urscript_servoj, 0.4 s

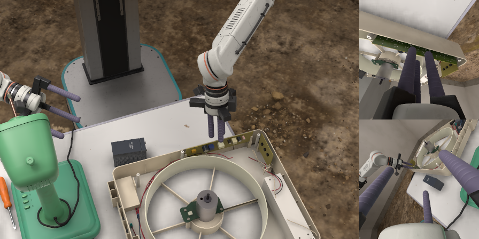R joints 130 84 28 113 30 -28 64, 625 -294 225, 65 74 -16, 75 -66 -3, 109. L joints 94 29 76 83 57 79 -118, 744 108 106, 30 -1 -95, -44 89 -15, 24. Torso joints 646. Camera 1512 -353 1353, -55 24 -80, 36 93 3
servoj([2.2674, 1.4732, 0.4882, 1.9649, 0.5264, -0.4874, 1.1187]) # right
rq_move(16) # right
servoj([1.6360, 0.5120, 1.3214, 1.4424, 1.0022, 1.3855, -2.0593]) # left
rq_move(201) # left
set_torso([0.646])

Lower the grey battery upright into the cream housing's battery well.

servoj([2.2220, 1.1486, 0.5158, 1.8711, 0.2378, -0.5002, 1.6783]) # right
rq_move(53) # right
servoj([1.7032, 0.6699, 1.3080, 1.6532, 0.9056, 1.3677, -1.9758]) # left
